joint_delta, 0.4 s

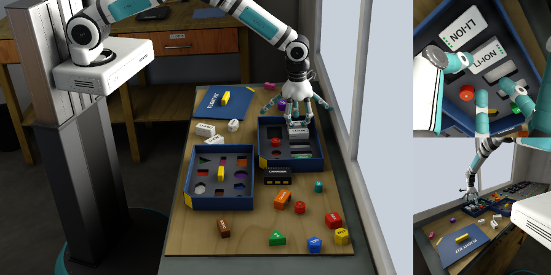R joints -14 60 68 1 51 84, 713 162 899, 1 2 -100, 33 -94 -1, 46, tips 0 -31 147, 113 -37 129, 19 25 147, -18 25 147, -112 -36 129. Torso joints 761. Base. Camera 1053 -1244 1708, -37 77 -52, 92 39 -8

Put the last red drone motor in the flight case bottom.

R501500499501500498501t500500500i500500500m500500500r500500500l500500500 B502494500
